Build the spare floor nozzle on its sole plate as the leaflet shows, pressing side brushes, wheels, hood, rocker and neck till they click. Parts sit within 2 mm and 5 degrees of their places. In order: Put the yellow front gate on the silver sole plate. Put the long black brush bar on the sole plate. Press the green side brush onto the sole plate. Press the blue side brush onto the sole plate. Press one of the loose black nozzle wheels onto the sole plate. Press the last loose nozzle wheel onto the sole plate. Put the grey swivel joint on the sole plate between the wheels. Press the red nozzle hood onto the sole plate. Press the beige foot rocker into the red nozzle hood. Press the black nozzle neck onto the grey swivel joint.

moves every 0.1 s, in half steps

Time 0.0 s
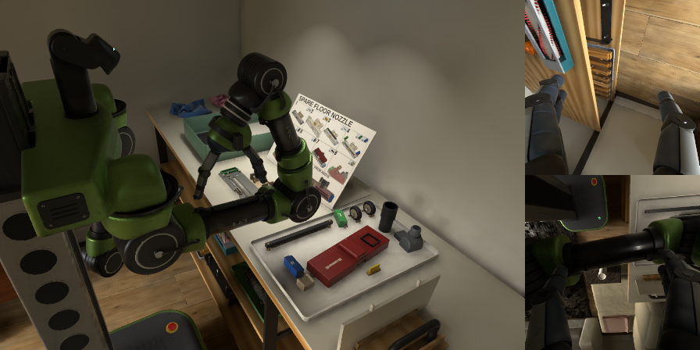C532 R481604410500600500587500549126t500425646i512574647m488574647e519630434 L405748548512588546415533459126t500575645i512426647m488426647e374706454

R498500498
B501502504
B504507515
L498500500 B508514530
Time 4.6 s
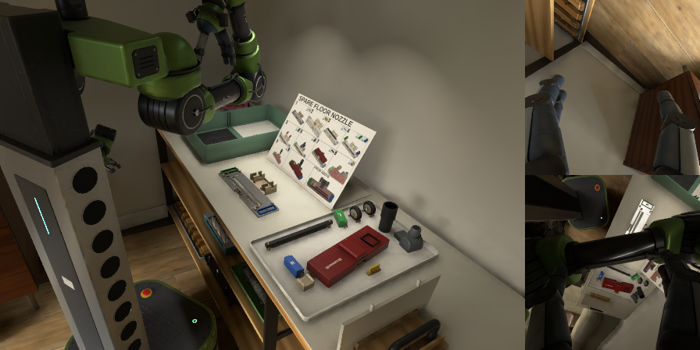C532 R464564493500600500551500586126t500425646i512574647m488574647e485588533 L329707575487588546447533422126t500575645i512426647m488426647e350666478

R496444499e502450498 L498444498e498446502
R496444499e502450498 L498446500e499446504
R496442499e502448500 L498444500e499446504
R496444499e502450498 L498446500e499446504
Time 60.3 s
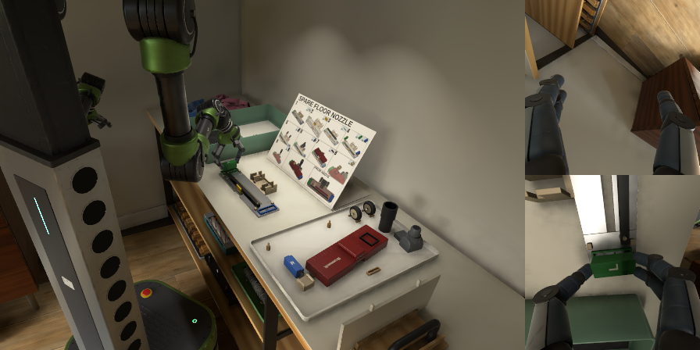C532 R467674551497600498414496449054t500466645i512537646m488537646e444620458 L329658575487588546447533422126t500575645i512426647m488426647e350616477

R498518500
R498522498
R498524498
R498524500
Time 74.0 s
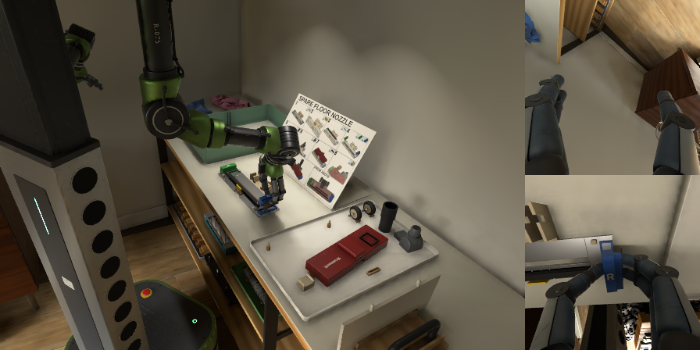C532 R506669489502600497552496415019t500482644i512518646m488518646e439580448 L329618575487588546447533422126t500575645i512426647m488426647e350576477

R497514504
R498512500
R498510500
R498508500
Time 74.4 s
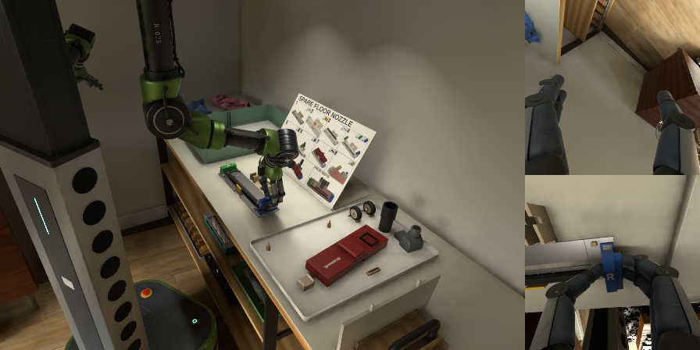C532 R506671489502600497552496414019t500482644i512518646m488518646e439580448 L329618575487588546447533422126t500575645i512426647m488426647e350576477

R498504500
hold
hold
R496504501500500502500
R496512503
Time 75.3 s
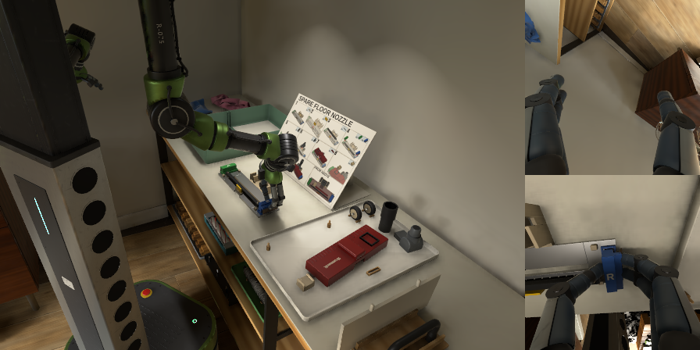C532 R506675490501600497552497415019t500482644i512518646m488518646e442580449 L329618575487588546447533422126t500575645i512426647m488426647e350576478

R496524499
R496524501
R498524500
R496528499
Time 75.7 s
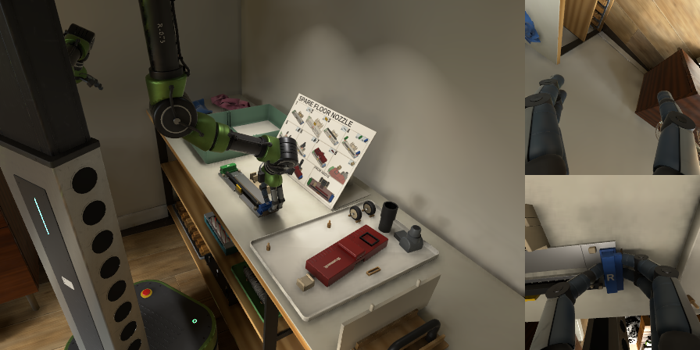C532 R506678490501600497552497414019t500482644i512519646m488519646e443580449 L329618575487588546447533422126t500575645i512426647m488426647e350576478

R496528499t500528485m500475489
Rm500474489
R496516499t500528485
R498506498500500502500
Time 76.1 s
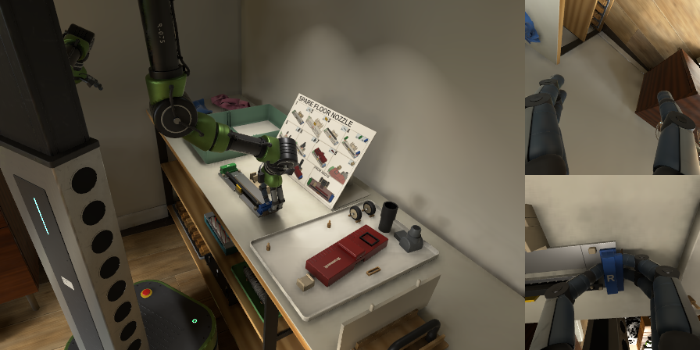C532 R506678490502600497552497415019t500483643i512519646m488519646e444580450 L329618575487588546447533422126t500575645i512426647m488426647e350576478

R496498499
R496492499
R496488499
R498488498
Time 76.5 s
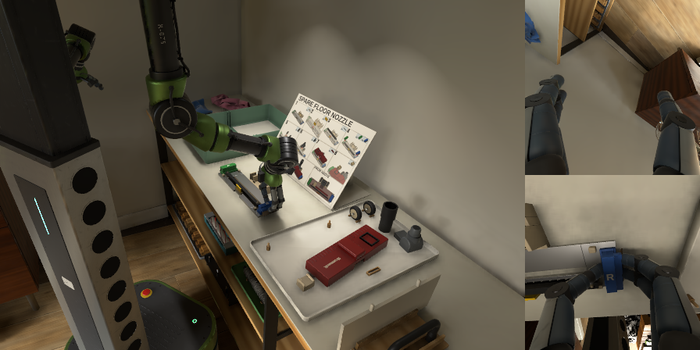C532 R506677490501600497552497415019t500482643i512519646m488518646e443580449 L329618575487588546447533422126t500575645i512426647m488426647e350576478

R498488500
hold
hold
hold
R498504498t500523490i500481493m500480493
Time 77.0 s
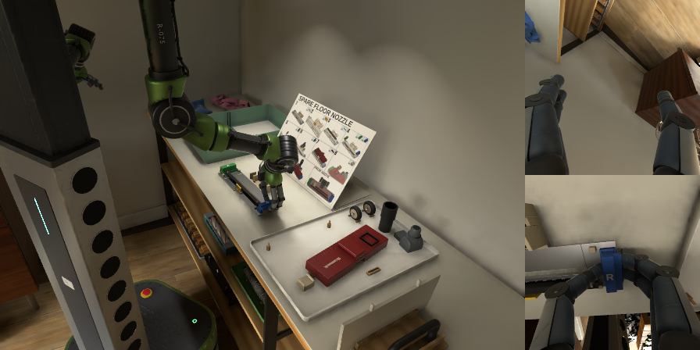C532 R506676490501600497552497415019t500482643i512518646m488518646e442580449 L329618575487588546447533422126t500575645i512426647m488426647e350576478

R498508498t500508497i500493498m500493498
Rt500499500i500501500m500501500
Rt500498500i500502500m500502500
R498492500t500498500i500503500m500503500
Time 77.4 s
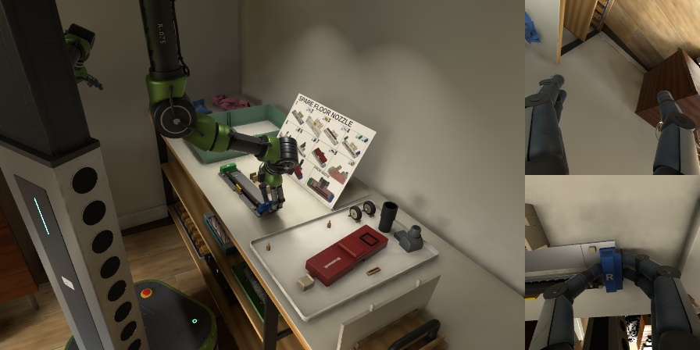C532 R506677490501600497552497415024t500479644i512520646m488520646e443580449 L329618575487588546447533422126t500575645i512426647m488426647e350576478

R498482500t500498500
R506462499500504500500i500502500m500502500
R518440498500512500500i500502500m500503500
R540416499498524500500t500498500i500503500
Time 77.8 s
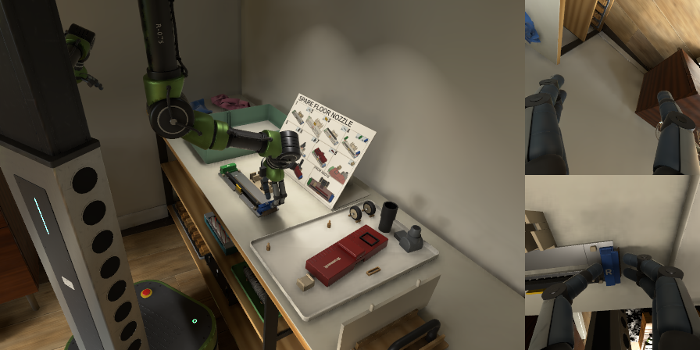C532 R507673490501600497550497413028t500477644i512522646m488523646e441580449 L329618575487588546447533422126t500575645i512426647m488426647e350576478

R560396498498534498500t500497501m500502500
R589382499498550498500
R613376497498562498500t500498501m500501500
R637372496498576498500
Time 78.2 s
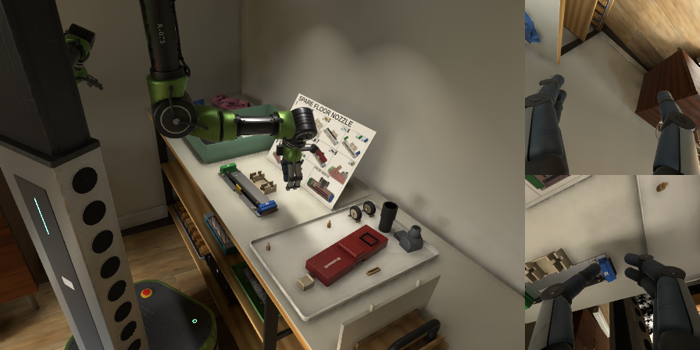C532 R523652490500600496522496403033t500474645i512525646m488525646e444580450 L329618575487588546447533422126t500575645i512426647m488426647e350576478

R653370496498584500500
R661368497496588501500
R663370497496590501500
R663374497496590499500
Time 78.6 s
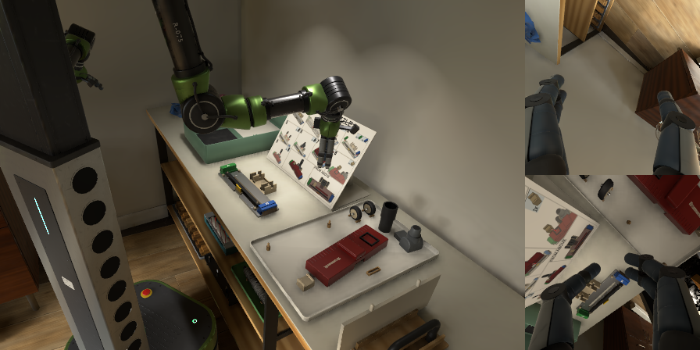C532 R546634489497600494479494402033t500474645i512525646m488525646e460578454 L329618575487588546447533422126t500575645i512426647m488426647e350576478

R659382497496590499500
R651398496498584500500
R637418498498576500500
R617446497498564500500
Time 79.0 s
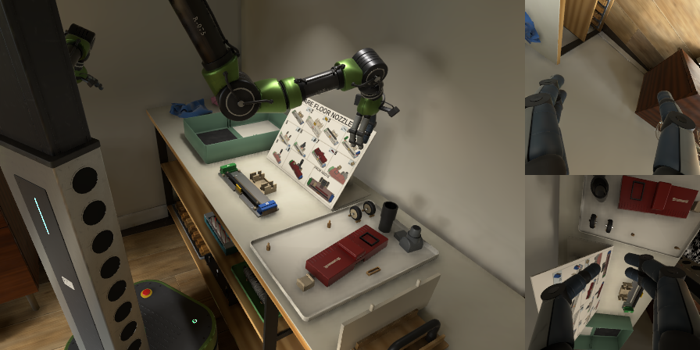C532 R575615489493600495432492427033t500474645i512525646m488525646e481572458 L329618575487588546447533422126t500575645i512426647m488426647e350576478

R596468497498554498500
R574484498498542498500
R554494499498532498500
R532498500500520498500
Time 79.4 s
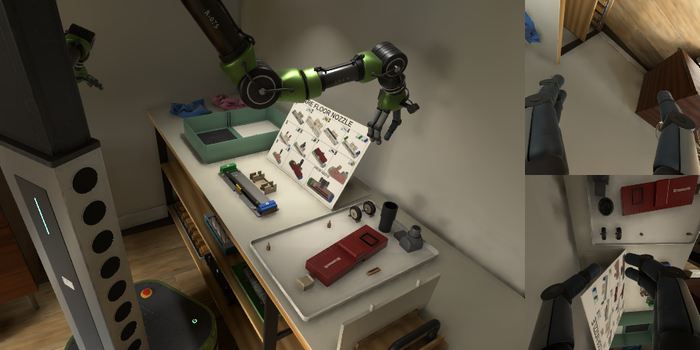C532 R588613488492600495417491446033t500474645i512525646m488525646e492565461 L329618575487588546447533422126t500575645i512426647m488426647e350576478

R516500498
R504500497500504498500
hold
hold
hold
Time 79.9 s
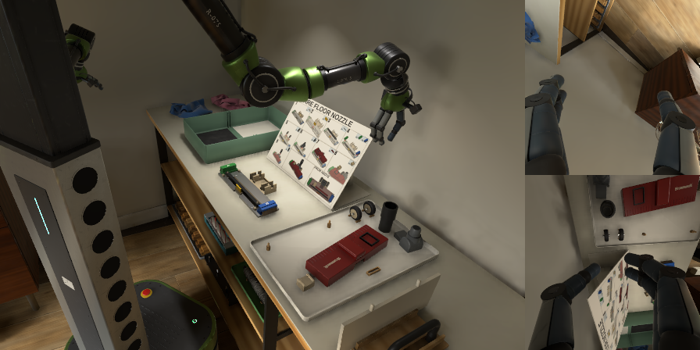C532 R589613488492600495415491448033t500474645i512525646m488525646e494564461 L329618575487588546447533422126t500575645i512426647m488426647e350576478

R496500501 L498502500
R496508501e506506501 L498510500e496512503
R496520501e506518501 L498522500e496524503
R496534499e506534501 L496536499e498538502
R498546498e506544501 L496548499e498548502
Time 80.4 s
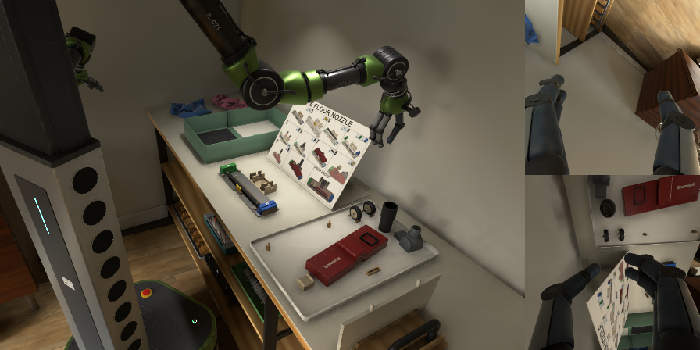C532 R589616488492600495415491448033t500474645i512525646m488525646e494567461 L329621575487588546447533422126t500575645i512426647m488426647e350579478

R498558498e504550501 L496560499e498554500
R498564498e504552501 L498566498e498556500
R496562499e504552501 L498566498e498556500
R496554499e504552501 L498558498e496556503
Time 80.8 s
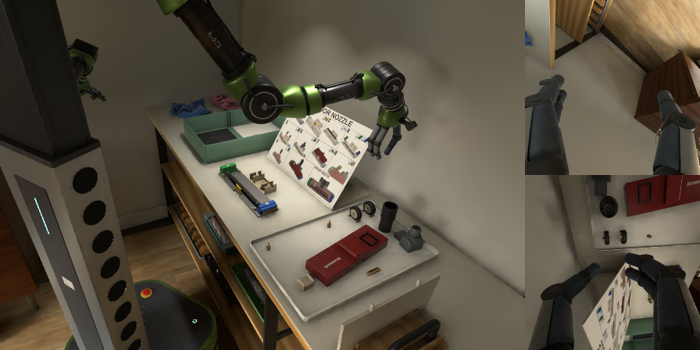C532 R589626488492600495415491448033t500474645i512525646m488525646e494576461 L329631575487588546447533422126t500575645i512426647m488426647e350587477

R496552501e504552501 L496556501e498556502
R496552501e506550501 L496554501e498556502
R496554501e506550501 L496556501e498554502
R498550498e506550501 L498554498e498554502
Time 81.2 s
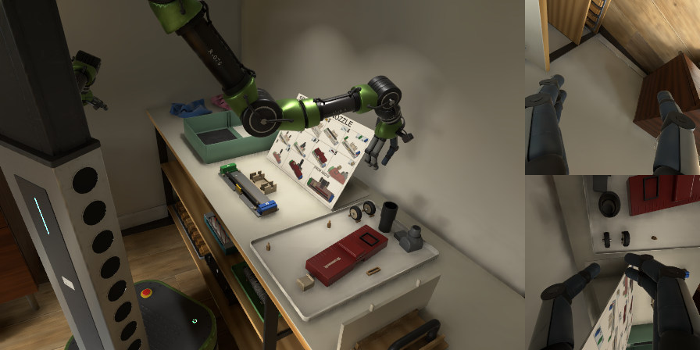C532 R589636488492600495415491448033t500474645i512525646m488525646e494585461 L329640575487588546447533422126t500575645i512426647m488426647e350596477

R498552498e506550501 L498554498e498554502
R498548498e506550501 L498552498e498554502
R496550499e506550501 L496552499e498554502
R496550499e504550501 L496552501e498554502
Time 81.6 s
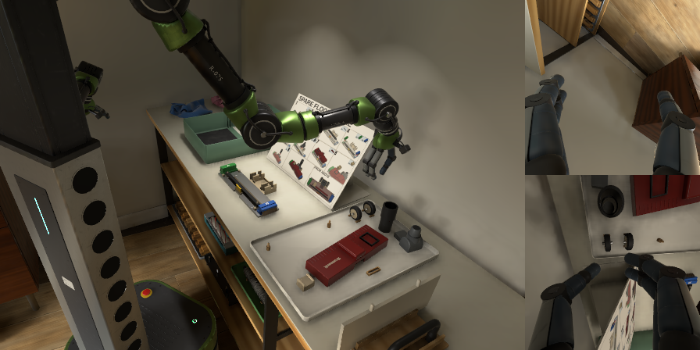C532 R589644488493600495415491448033t500474645i512525646m488525646e494594461 L329649575487588546447533422126t500575645i512426647m488426647e350605477

R496550501e504550501 L496552501e498554502
R498550500e506550501 L498554500e496554503
R498550500e506550501 L498554498e498554502
R498550498e506550501 L498554498e498554502
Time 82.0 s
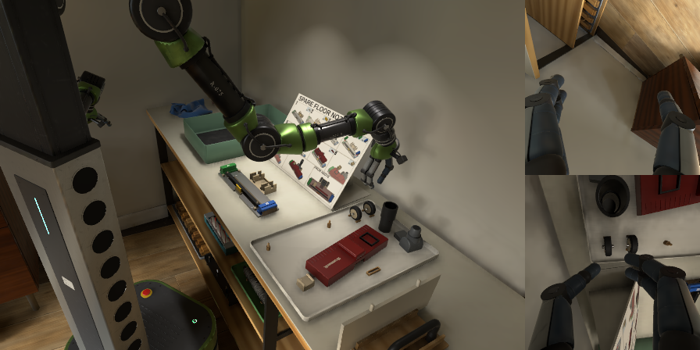C532 R589653488493600495415491448033t500474645i512525646m488525646e494603461 L329658575487588546447533422126t500575645i512426647m488426647e350614477

R496552499e504550501 L498554498e498554502
R496548499e504550501 L496550499e498554502
R496538499e506550501 L496542499e499554504
R498526500e506538501 L496528501e499542504
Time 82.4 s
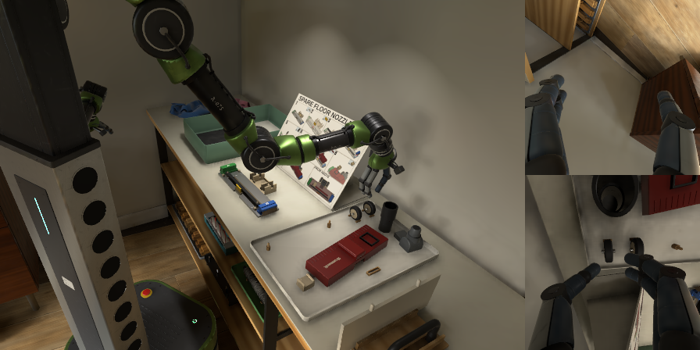C532 R589661488492600495415491448033t500474645i512525646m488525646e494611461 L329666575487588546447533422126t500575645i512426647m488426647e350623477

R498512500 L498516500
L498506500
hold
hold
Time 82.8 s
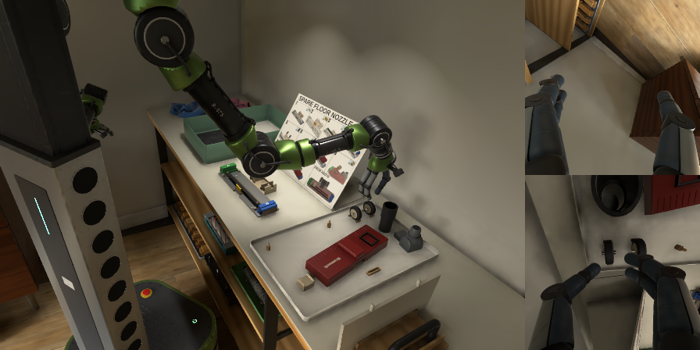C532 R589663488493600495415491448033t500474645i512525646m488525646e494614461 L329668575487588546447533422126t500575645i512426647m488426647e350626478

R500524498500506500500
R502546498500512500500t500505499i500497500m500496499
R502558498t500502500i500498500m500498500
R500552498t500506498i500496499m500495499
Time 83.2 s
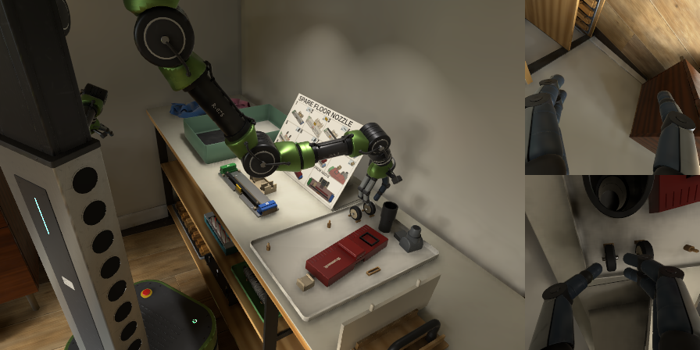C532 R590670488492600496413491452029t500477645i512523646m488523646e494614462 L329668575487588546447533422126t500575645i512426647m488426647e350626478

R498532498t500499500i500501500m500501500
R496516501t500499501i500500501m500500501
Rm500501501
hold
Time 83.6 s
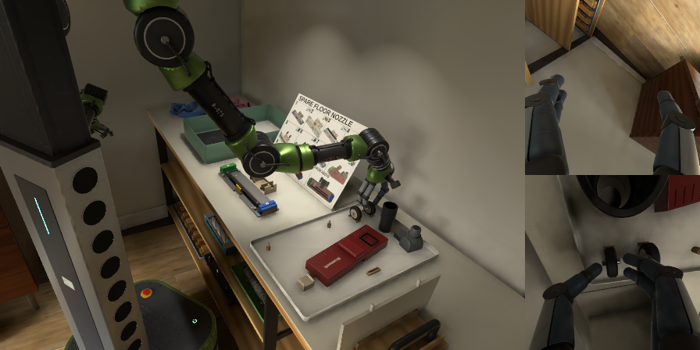C532 R590673488492600496412491453029t500476646i512523647m488523647e494614462 L329668575487588546447533422126t500575645i512426647m488426647e350626478

R498498498
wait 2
Rt500505500i500495500m500495500
Rt500512500i500488500m500488500
R498496500t500508497i500493498m500494498
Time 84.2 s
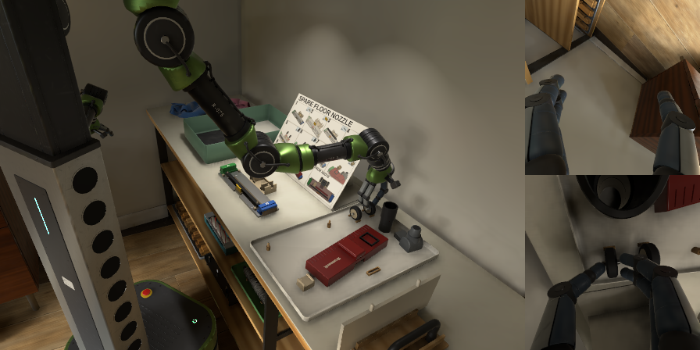C532 R590673488492600496412491453015t500484646i512516647m488516647e494614462 L329668575487588546447533422126t500575645i512426647m488426647e350626478

Rt500503500i500497500m500497500
Rt500504499i500496499m500497499
Rt500516494i500487496m500487496
Rt500527486i500478490m500478490
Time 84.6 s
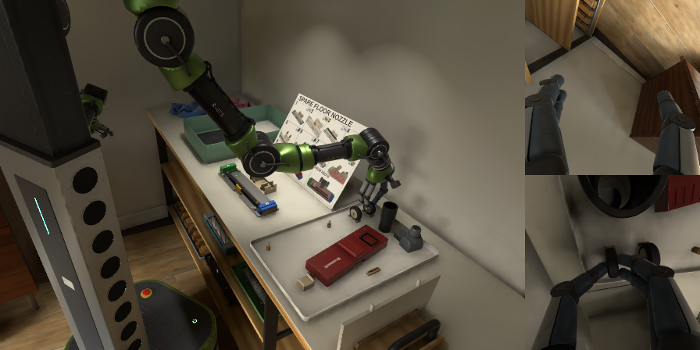C532 R590673488492600496412491453011t500486645i512514647m488514646e494614462 L329668575487588546447533422126t500575645i512426647m488426647e350626478

Rt500530482i500475488m500475488
Rt500528483
R496490499
R496478499i500475488m500475488
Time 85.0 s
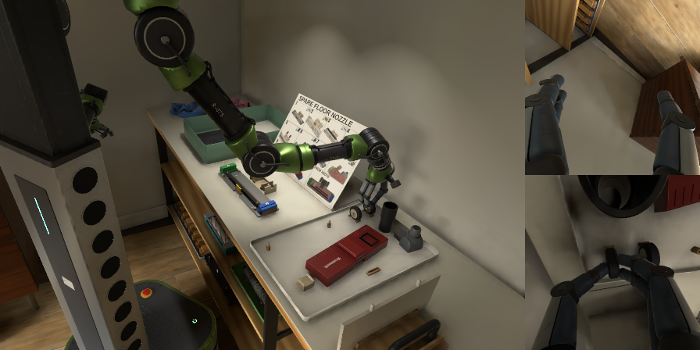C532 R590672488492600496412491453009t500488644i512514646m488514646e494614462 L329668575487588546447533422126t500575645i512426647m488426647e350626478

R487458496500496500500
R477436491500490500500
R453416482500480500500
R432402475500468500500
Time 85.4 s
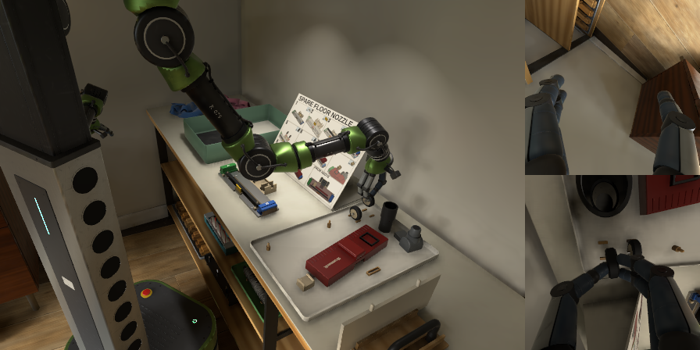C532 R587664487493600495415491449009t500488644i512514646m488514646e492616461 L329668575487588546447533422126t500575645i512426647m488426647e350626478

R401404469500456502500
R377416466500444502500
R351440471500432502500
R336462481500424502500
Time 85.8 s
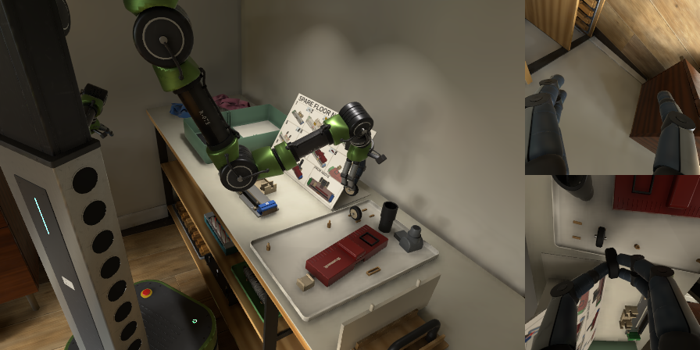C532 R569650482495600494433492427009t500488644i512514646m488514646e480622457 L329668575487588546447533422126t500575645i512426647m488426647e350626478

R327480500500420502500
R325490521500420502500
R331496546500420502500
R337500568498420502500
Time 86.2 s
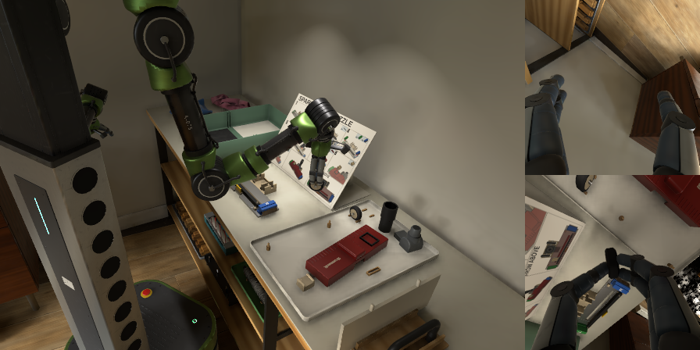C532 R538647485499600492476492403009t500488644i512514646m488514646e461628454 L329668575487588546447533422126t500575645i512426647m488426647e350626478

R351500592498420502500t500527485i500474487m500474487
R365500608500420502500
R386500618501424504500
R404502615501430504500
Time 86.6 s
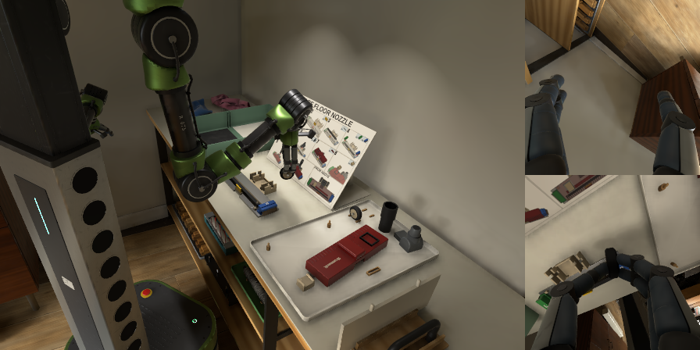C532 R518647503503600491520490403009t500488644i512514646m488514646e452629454 L329668575487588546447533422126t500575645i512426647m488426647e350626478

R423508607501440504500
R439516593502450502500
R455526574502462502500
R469536556502472502500
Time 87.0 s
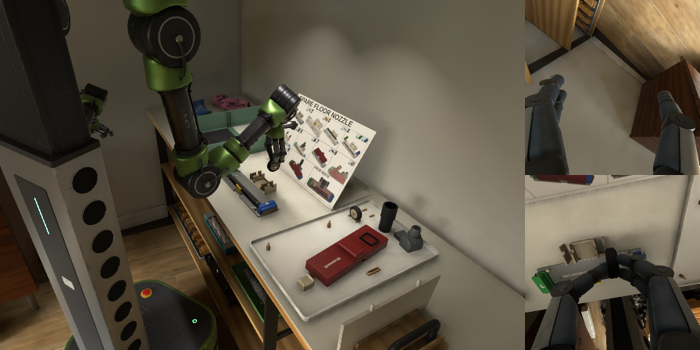C532 R508650517504600492546491412009t500488644i512514646m488514646e453629457 L329668575487588546447533422126t500575645i512426647m488426647e350626478

R481544537502482502500
R488548520
R493548507
R494544501
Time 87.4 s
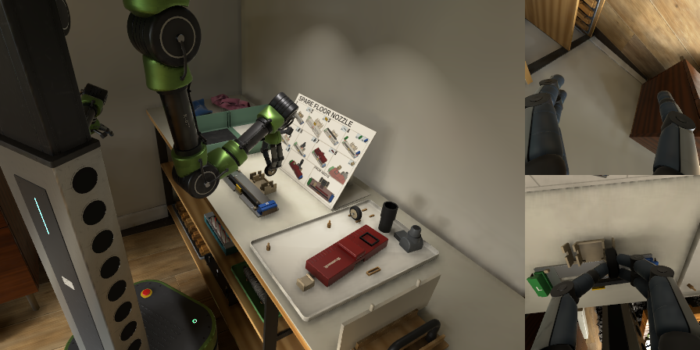C532 R507657521504600492551491415009t500488644i512514646m488514646e452629457 L329668575487588546447533422126t500575645i512426647m488426647e350626478

R496536501
R498528500
R498518500
hold
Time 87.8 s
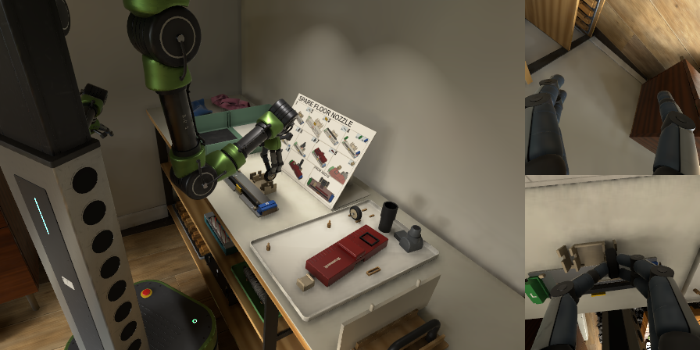C532 R507663521504600493551492415009t500488644i512514646m488514646e450629456 L329668575487588546447533422126t500575645i512426647m488426647e350626478

hold
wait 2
R498504500498500498500
R498508502496502497500
R498512502
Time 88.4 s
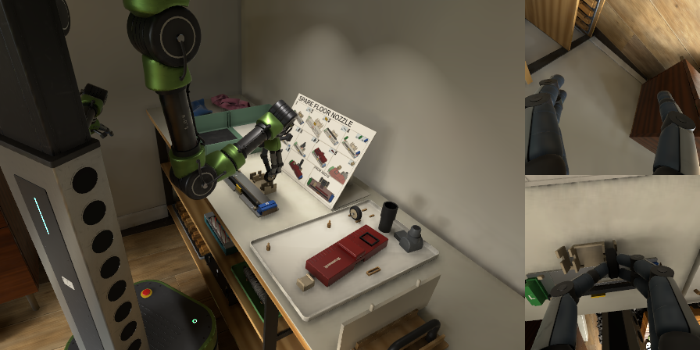C532 R507664521504600492551491415009t500488644i512514646m488514646e450630456 L329668575487588546447533422126t500575645i512426647m488426647e350626478

R498514500
R498520498
R498526498
R498530498t500526486m500473486
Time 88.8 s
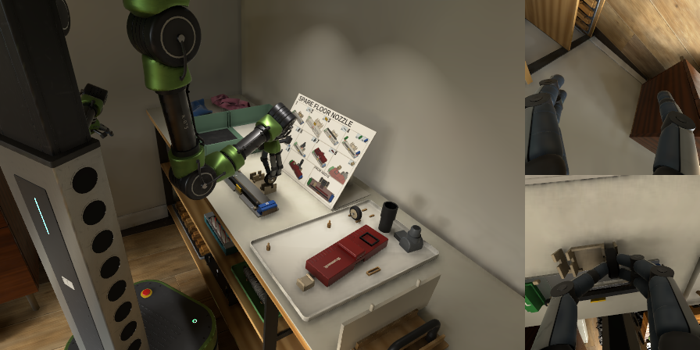C532 R507667521505599491550489414009t500488644i512514646m488514646e450630455 L329668575487588546447533422126t500575645i512426647m488426647e350626478

R498530500
R498530500
R498530500
hold
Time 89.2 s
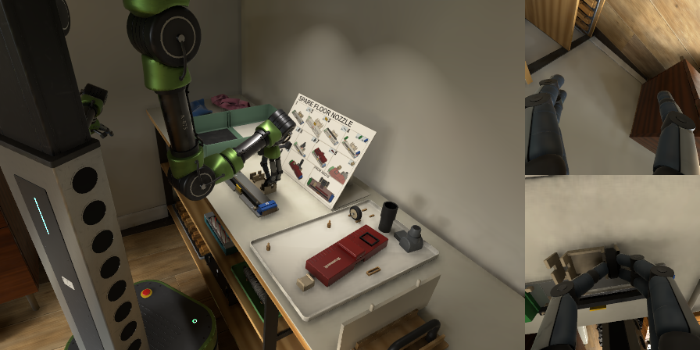C532 R507672521505599491550489414009t500487644i512514646m488514646e449630455 L329668575487588546447533422126t500575645i512426647m488426647e350626478

R498510498
hold
hold
R498500498t500514494i500486494m500486494
R498494498t500499500i500499500m500499500
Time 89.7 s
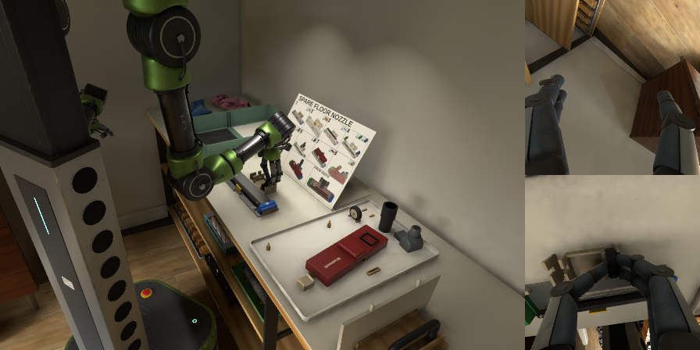C532 R507673521505599491550489414010t500487644i512514646m488514646e449630454 L329668575487588546447533422126t500575645i512426647m488426647e350626478

R497484496504500503500t500498500i500501500m500501500
R497472496511500505500t500498500i500503500m500503500
R498466498511500505500t500498500i500504500m500504500
R494468503506500503500
